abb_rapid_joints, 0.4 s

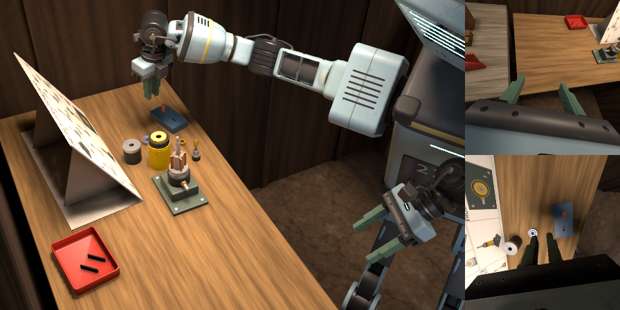R joints -29 58 86 67 -119 101 -137, 78 -835 139, 3 -8 -100, -98 20 -5, 18. L joints 136 5 -102 130 50 -62 -88, 343 -126 226, 45 -55 -70, -78 -63 -1, 68. Torso joints 413. Base. Camera 1080 -54 1078, -65 -34 -68, -49 87 4
T_ROB_R: MoveAbsJ [-29.0,57.6,86.0,67.3,-118.7,100.7,-137.0], vmax, fine, tool0;
T_ROB_R: g_MoveTo 17.8;
T_ROB_L: MoveAbsJ [136.3,4.7,-102.0,130.5,49.8,-62.4,-88.1], vmax, fine, tool0;
T_ROB_L: g_MoveTo 68.1;
Set_torso [413.1];
Set_base [0.0,0.0,0.0];

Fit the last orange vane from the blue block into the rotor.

T_ROB_R: MoveAbsJ [-29.2,59.6,82.1,48.1,-117.6,95.3,-146.0], vmax, fine, tool0;
Set_base [0.1,-0.3,0.0];
